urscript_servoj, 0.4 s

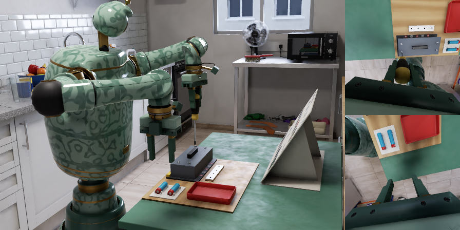R joints 117 73 -103 121 -119 109 -72, 417 -338 177, 0 1 -100, 99 -11 0, 50. L joints 117 35 -92 118 -109 106 29, 414 103 235, 4 -5 -100, -36 -93 3, 29. Torso joints 275. Base. Camera 768 -1375 568, -28 93 -24, 96 28 -3
servoj([2.0449, 1.2698, -1.8049, 2.1047, -2.0781, 1.9001, -1.2493]) # right
rq_move(139) # right
servoj([2.0507, 0.6067, -1.6104, 2.0603, -1.8999, 1.8422, 0.5002]) # left
rq_move(188) # left
set_torso([0.275])
set_base([0.000, 0.000, 0.0000])

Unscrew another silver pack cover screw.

servoj([2.0459, 1.2705, -1.8046, 2.1052, -2.0782, 1.9007, -1.2497]) # right
servoj([2.1009, 0.6064, -1.6714, 2.0422, -1.8018, 1.7641, -0.4482]) # left
rq_move(211) # left
set_base([0.000, 0.000, -0.0001])
